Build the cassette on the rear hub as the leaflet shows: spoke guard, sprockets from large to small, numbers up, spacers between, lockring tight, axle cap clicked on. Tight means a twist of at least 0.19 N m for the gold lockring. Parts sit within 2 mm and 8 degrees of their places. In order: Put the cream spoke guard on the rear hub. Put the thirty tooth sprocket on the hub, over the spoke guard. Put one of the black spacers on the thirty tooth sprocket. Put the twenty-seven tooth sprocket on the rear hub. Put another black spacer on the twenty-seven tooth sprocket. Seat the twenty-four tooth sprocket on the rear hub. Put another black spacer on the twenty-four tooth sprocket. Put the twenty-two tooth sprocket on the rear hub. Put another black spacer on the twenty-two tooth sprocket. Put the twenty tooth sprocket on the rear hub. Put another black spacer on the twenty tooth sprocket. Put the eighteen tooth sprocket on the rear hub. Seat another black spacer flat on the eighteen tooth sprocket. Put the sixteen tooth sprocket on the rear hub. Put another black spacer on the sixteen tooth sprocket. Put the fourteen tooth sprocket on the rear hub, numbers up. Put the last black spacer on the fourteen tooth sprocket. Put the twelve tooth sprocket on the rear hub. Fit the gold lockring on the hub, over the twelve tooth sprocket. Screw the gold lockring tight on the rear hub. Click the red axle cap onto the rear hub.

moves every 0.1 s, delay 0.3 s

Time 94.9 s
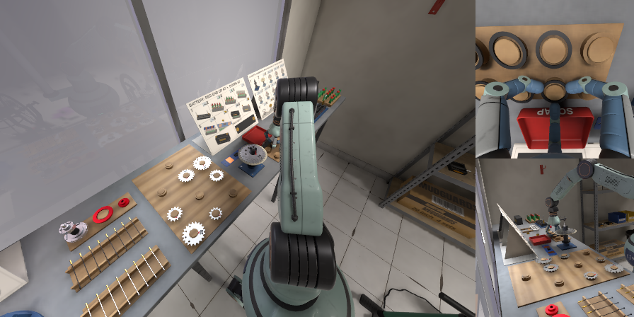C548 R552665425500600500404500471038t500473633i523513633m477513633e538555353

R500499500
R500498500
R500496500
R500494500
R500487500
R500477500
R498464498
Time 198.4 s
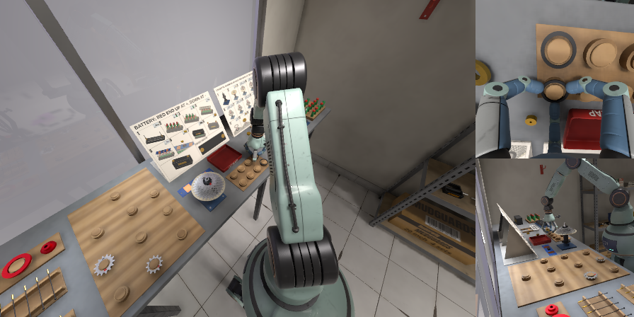C548 R523664401500600500408500461038t500473633i524514633m478513633e522539341

R493465492
R487456485
R482454481
R481455479
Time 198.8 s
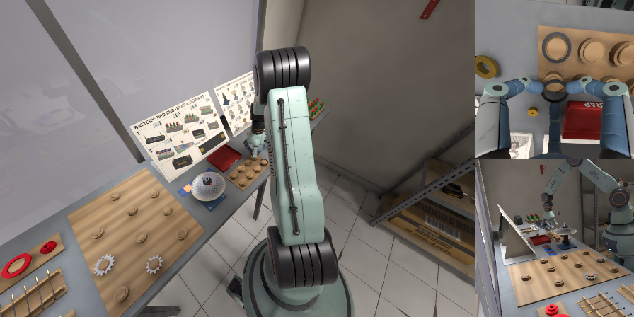C548 R522657401500600500408500461038t500473633i524514633m478513633e521536338

R477458475
R474464471
R470471467
R467478464
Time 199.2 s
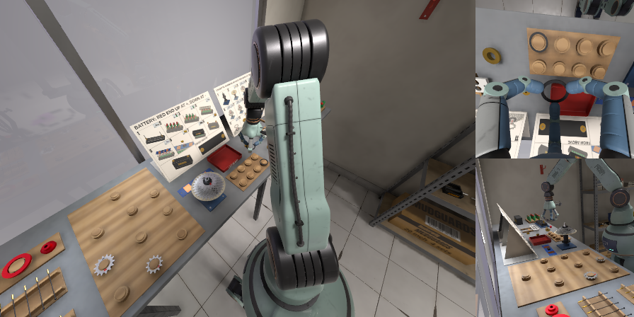C548 R514637392500600500408500461037t500473633i524514633m478513633e519524324

R465485462
R464491460
R463496459
R463498460
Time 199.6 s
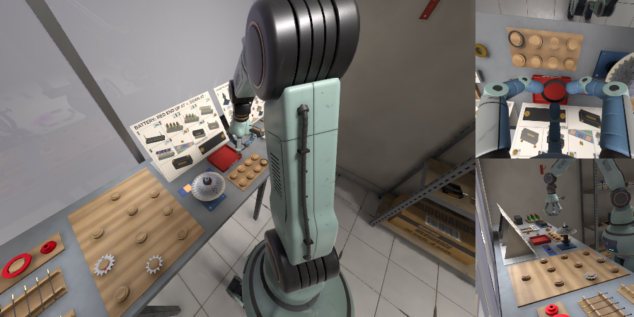C548 R501625378500600500408500461038t500473633i524514633m478513633e517516308

R463500460
R464501460
R465504461
R468507466
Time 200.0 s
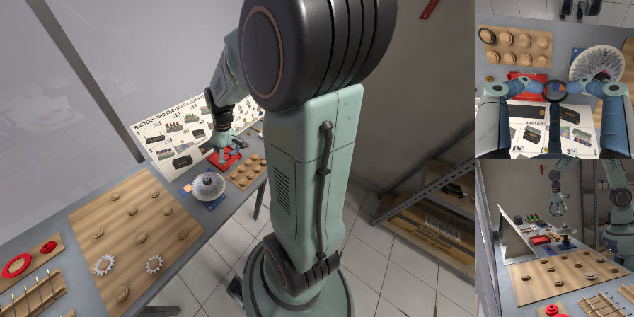C548 R483623358500600500408500461038t500473633i524514633m478513633e515511293

R478512477
R488515488
R496511495
hold
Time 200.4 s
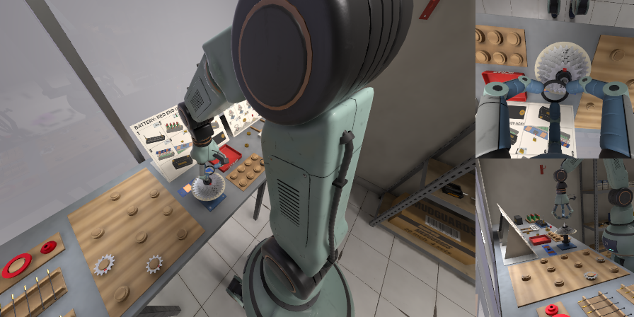C548 R471625345500600500408500461038t500473633i524514633m478513633e515510290

R500500500
hold
R500501500
R500506500
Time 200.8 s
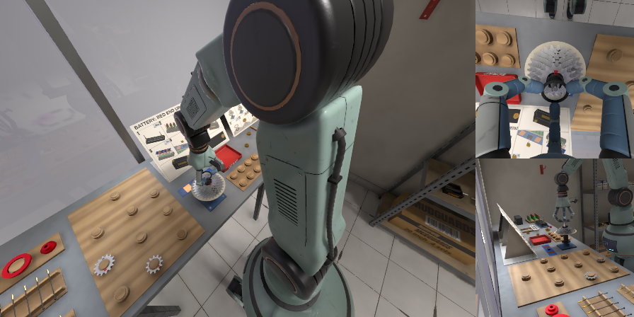C548 R469628342500600500408500461038t500473633i524514633m478513633e513511291

R500512499
R500514499
R500512500
R500507500
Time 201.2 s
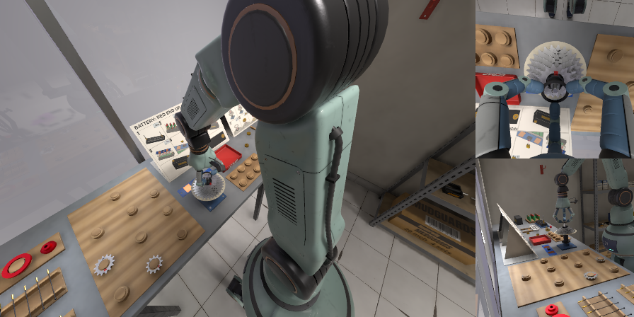C548 R469630342500600500408500461038t500473633i524514633m478513633e512511291

hold
hold
hold
hold
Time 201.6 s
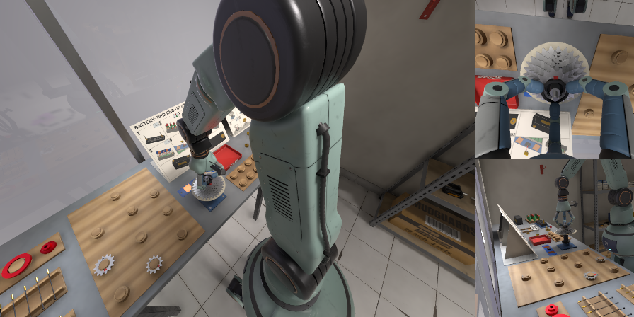C548 R469634342500600500408500461038t500473633i524514633m478513633e510512294

R500501500
R500502500
R500503500
R500504500
R500505500
R500505500
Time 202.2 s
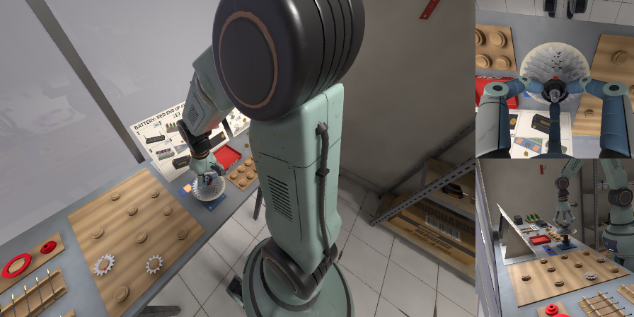C548 R469635342500600500408500461037t500473633i524514633m478513633e510512294

R500505500
R500504500
hold
hold
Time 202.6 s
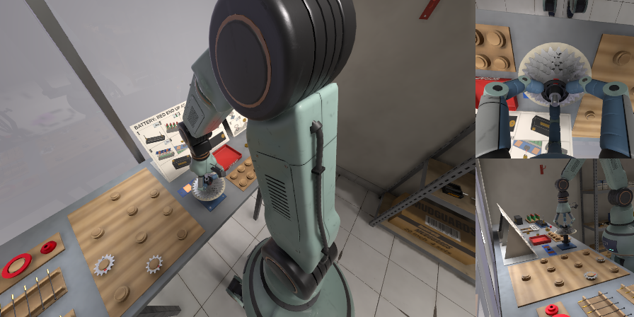C548 R469637342500600500408500461037t500473633i524514633m478513633e509513295

Rt500502499i497499499m503499499
Rt500501500i499500500m501500500
Rt500499500i501501500m499501500
Rt500496500i503502500m497502500
Rt500495500i504502500m496502500
Rm495502500
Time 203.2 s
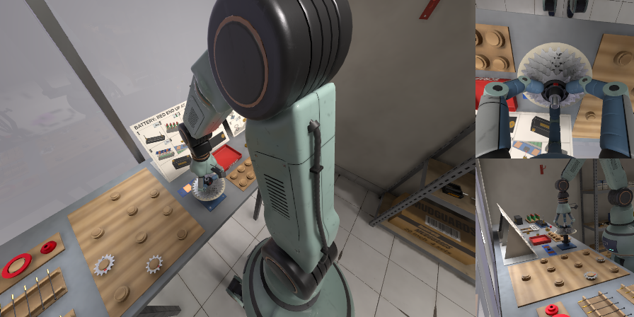C548 R469638342500600500408499461038t500473633i524514633m478513633e509513296

hold
Rm497502500
hold
hold
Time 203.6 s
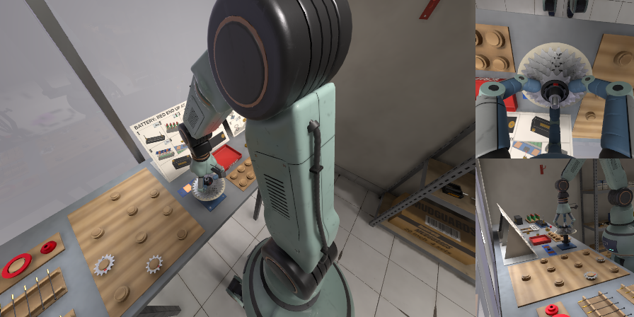C548 R469638342500600500408500461046t500468633i527516633m474515633e509513296

R500499500
R500495500
R500489500m501500500
R500478500
R500470500m501499500
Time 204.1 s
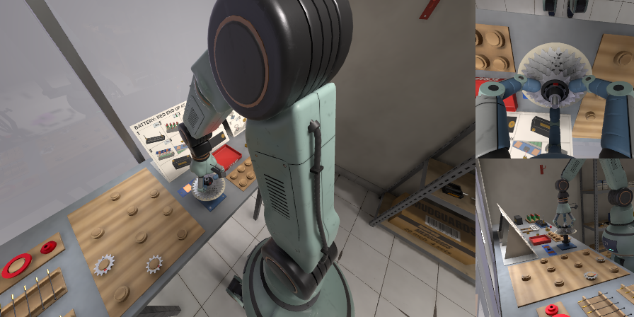C548 R469637342500600500408500461048t500468633i528516633m472516633e509513295

R500472500
R500480500
R500489501
hold
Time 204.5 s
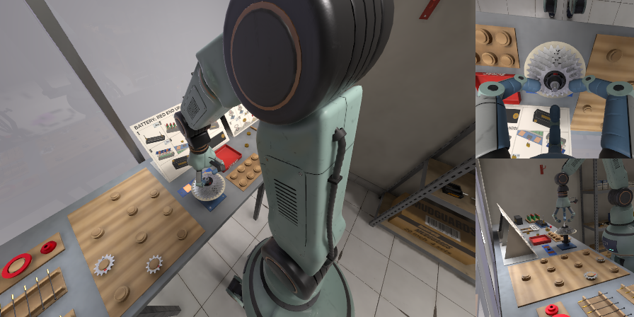C548 R469627342499600500408499461048t500468633i528516633m473516633e513511291

hold
hold
Rt500499502i502501502m498501502
Rt500489509i511506510m489506510
Rt500471515i527515515m473516515
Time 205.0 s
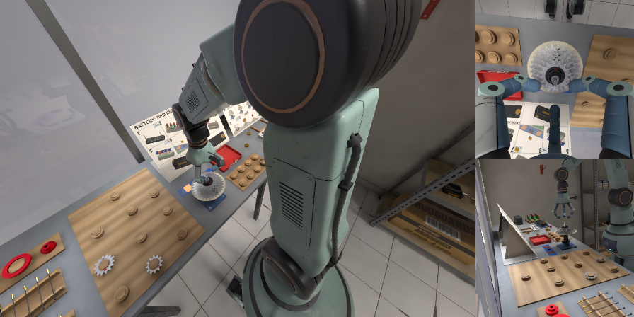C548 R469623342500600500408499461048t500468633i528516633m473516633e515510288

Rt500460512i535520512m464521512
Rt500462504i531518504m468519504
Ri520512499m480512499
Rt500489498m491505498
hold
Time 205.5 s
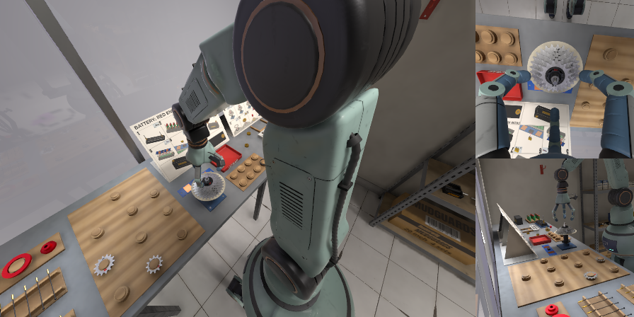C548 R469623342500600500408499461101t500442648i551529648m449529648e515510288

hold
R491500493t500513500i489494500m510494500
R481500484i489494500m511494500
R470500476t500512500i490494500m510494500
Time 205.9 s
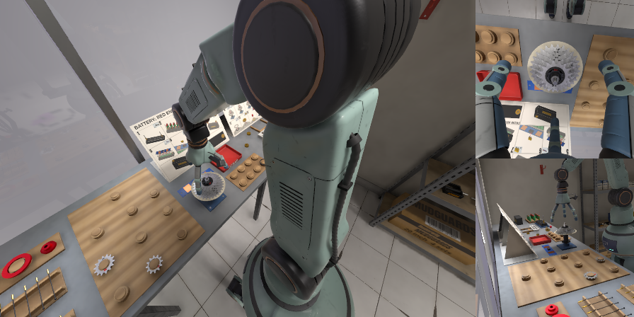C548 R469623342500600500408499461142t500418647i571541647m429541647e515510288

R461500470t500507499i491495499m509495499
R457500467t500505500i490494500m510494500
R457500466t500505500i490494500m510494500
R456500465t500505500i490494500m511494500
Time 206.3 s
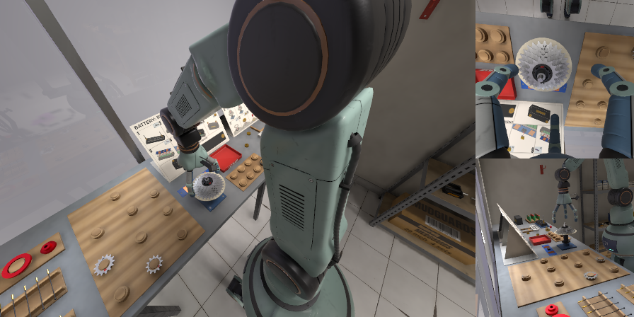C548 R462623336500600500408500461123t500431647i560535647m440535647e514510288

R457500465t500507500i490494500m510494500
R456501465t500508500i490494500m510494500
R457502466t500509500i491495500m504497500
R457505467t500509500i496498500m504498500
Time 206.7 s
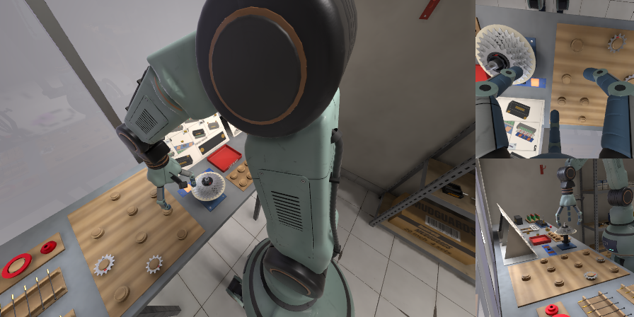C548 R443623321500600500408500461102t500437647i549528647m451528647e507512288

R457509467t500509500i497498500m504498500
R458514467t500509500i498499500
R459518468t500502500i495497500m504498500
R460523469t500502500i493496499m506496499
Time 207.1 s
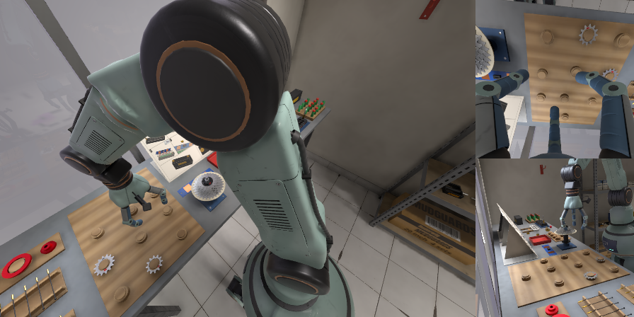C548 R424624306501600500408501461081t500448647i539523647m459523647e496516287

R462527470t500502500i498499500m502499500
R464531471t500503500i502501500m499501500
R465534473
R467536475m498501500
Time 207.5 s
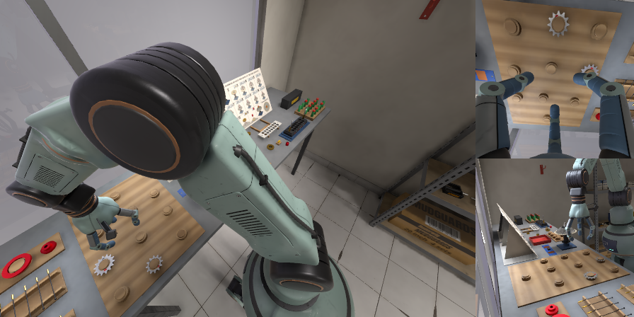C548 R405633291501600500408501461068t500454647i534520646m465520646e476526284

R470537477
R480532484
R491524493
R497514498
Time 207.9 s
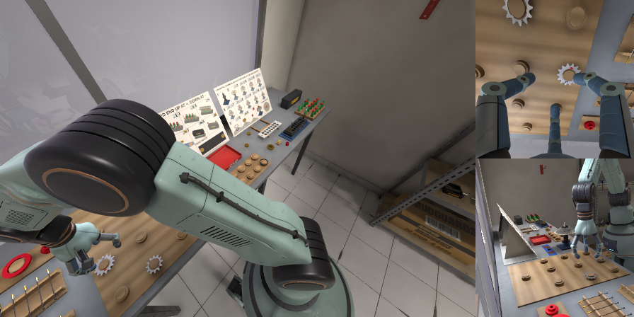C548 R391646280501600500408500461069t500457647i536521647m463521646e465536281

hold
hold
hold
R500504500
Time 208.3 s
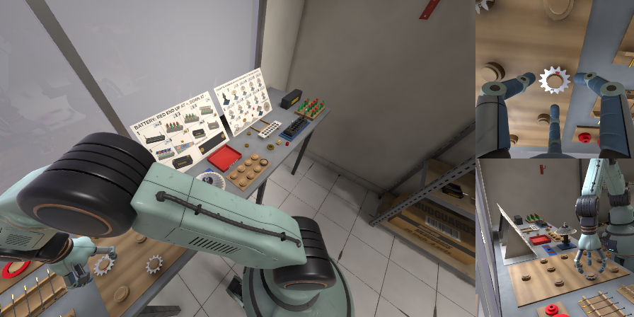C548 R386656276500600500408500461070t500457647i537521647m463521646e458544278

R500508500
R500512500
R500514500
R500512500
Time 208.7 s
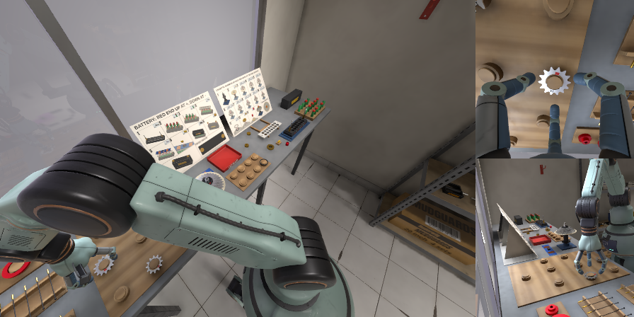C548 R386658276500600499408500461070t500457647i537521647m463521646e457544279

R500509500
hold
hold
R500500500
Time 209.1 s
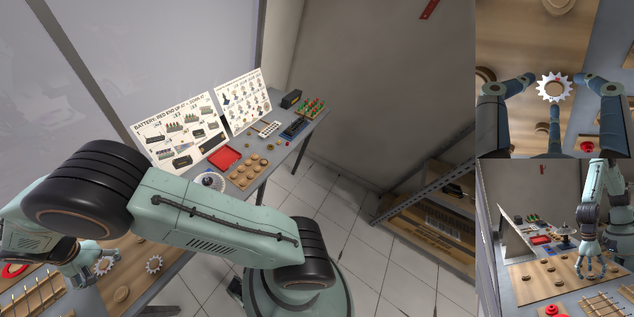C548 R386663276500600499408500461070t500457647i537521647m463521646e456547279

hold
Rt500505500i496498500m504498500
hold
Rt500505500i496498500m504498500
Rt500505500i496497500m504498500
Rt500505500i496497500m504497500
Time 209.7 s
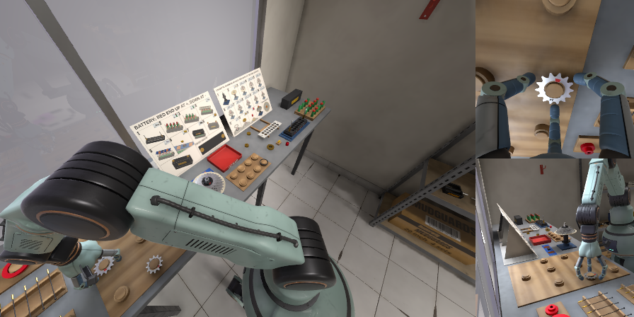C548 R386663276500600499408500461069t500458647i536521647m463521646e455548279

Rt500502500i496497500m504497500
Rt500503499i497498499m503498499
Ri496498499
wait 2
R501499500i497498499
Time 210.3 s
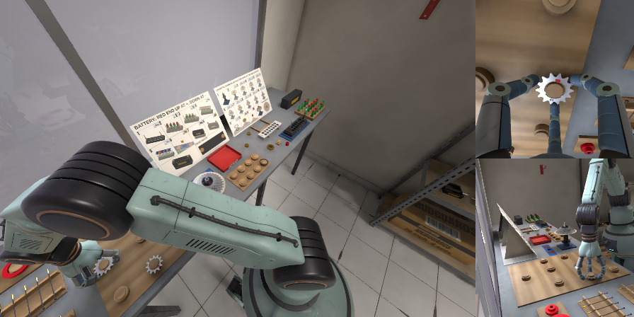C548 R386663276500600499408500461058t500463647i532518647m468519647e455548279

hold
R500498500
R500497500
R500497500
R500497500
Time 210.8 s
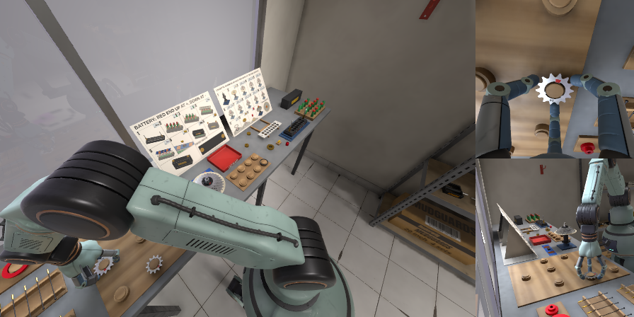C548 R386663276500600499408500461058t500463647i532519647m468519646e455547279

hold
hold
hold
R501489500
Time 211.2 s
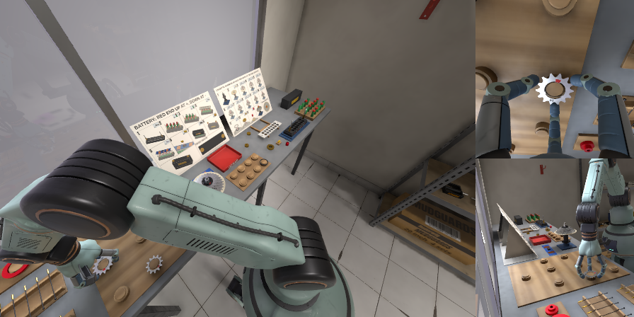C548 R386662276500600499408499461058t500463647i532519647m468519646e456547279

R503477502
R511469508
R519465515500499500500
R525462521500498500500
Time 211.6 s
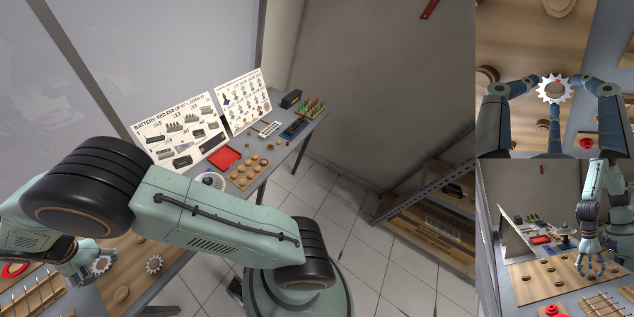C548 R386659276500600499408499461058t500463647i532519647m468519646e457546279

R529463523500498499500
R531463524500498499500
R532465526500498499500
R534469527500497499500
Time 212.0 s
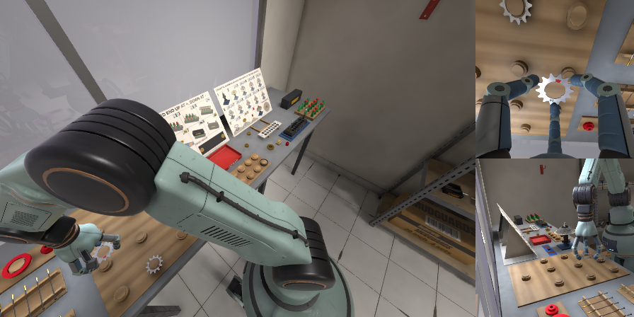C548 R397641284499600499409499459058t500463647i532519647m468519646e470531282

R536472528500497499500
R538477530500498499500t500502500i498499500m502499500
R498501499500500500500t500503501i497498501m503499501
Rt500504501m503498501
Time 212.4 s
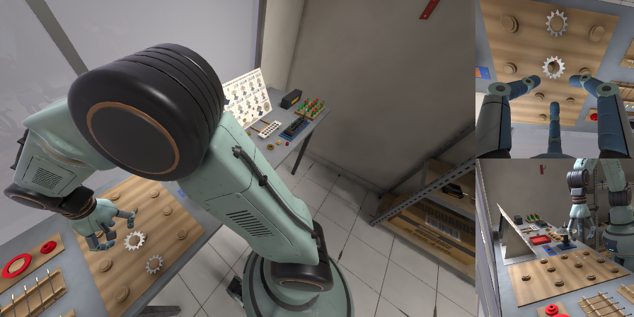C548 R409629294499600499410499456053t500466646i530517646m470517646e482523285

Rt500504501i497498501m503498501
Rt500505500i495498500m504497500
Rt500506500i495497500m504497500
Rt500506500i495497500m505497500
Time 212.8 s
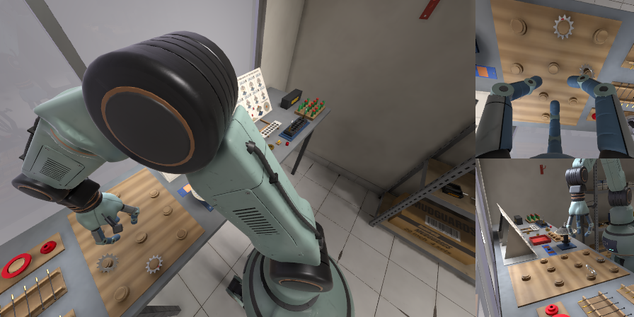C548 R411628295499600499410499456047t500469647i527515647m472516647e487520286

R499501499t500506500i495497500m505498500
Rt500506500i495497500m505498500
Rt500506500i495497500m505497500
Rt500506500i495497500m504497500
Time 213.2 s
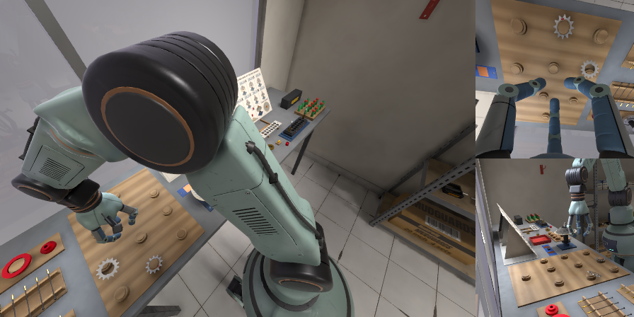C548 R411628295499600499410499456034t500476647i522513647m477513647e486520286

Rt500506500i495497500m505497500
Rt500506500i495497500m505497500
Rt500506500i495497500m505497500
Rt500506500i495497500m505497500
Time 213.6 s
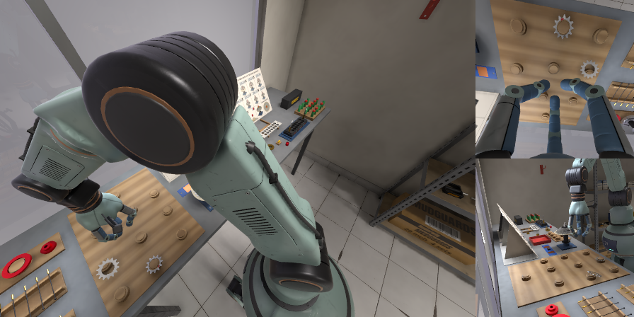C548 R411628295499600499410499456021t500483647i516509647m482510647e486520285

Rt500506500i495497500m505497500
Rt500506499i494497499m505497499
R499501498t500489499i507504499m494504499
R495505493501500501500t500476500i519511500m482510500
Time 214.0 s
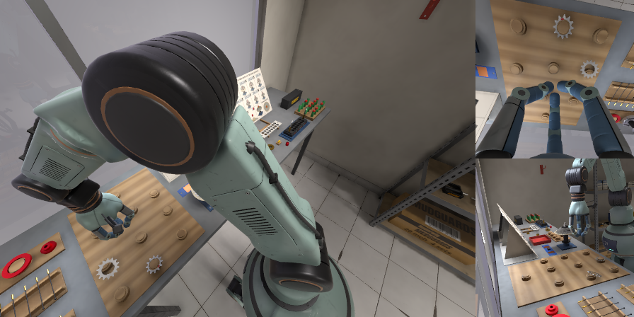C548 R411628295499600499410499456008t500490647i511506647m488507647e486520285

R490511486502499502500t500479500i521512500m480512501
R486518478502499504500t500483500i516509500m485509500
R482521473503499505500
R481522471504499506500
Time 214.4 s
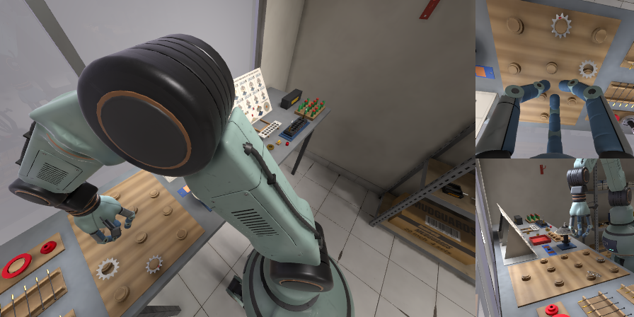C548 R409629293498600500410498456028t500478647i518511647m481511647e485521285

R481523470504498507500t500498500
R481525471504498506500
R483528474504499506500
R487531480503499505500
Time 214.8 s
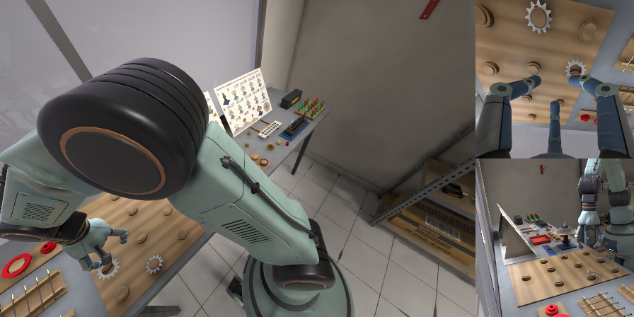C548 R402638282491599505412494454052t500466647i530517647m470517646e479524281

R492530488502499504500
R496524494
R499516498
hold
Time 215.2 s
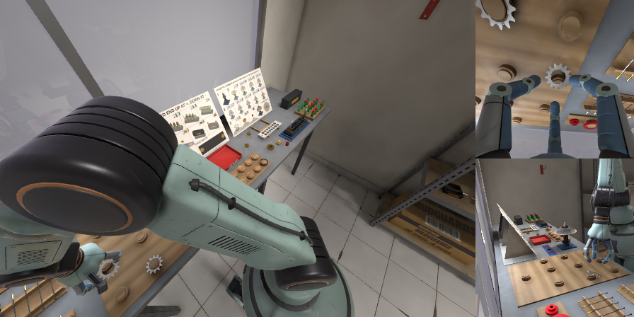C548 R394653271483598511413490451053t500466647i530517647m470518646e468532274

hold
hold
hold
R500504500
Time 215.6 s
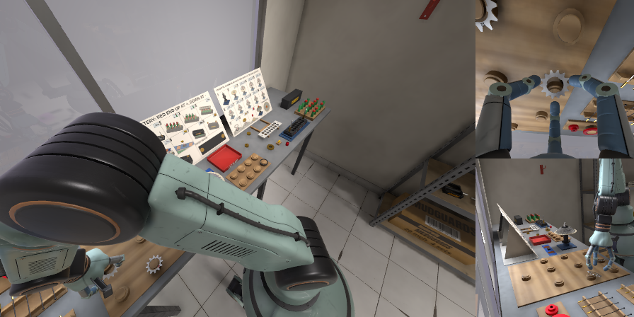C548 R394657271482598511413489451053t500466647i530517647m470518646e466534274

R500507499
R500508500
R500506500
R500505500
R500504500
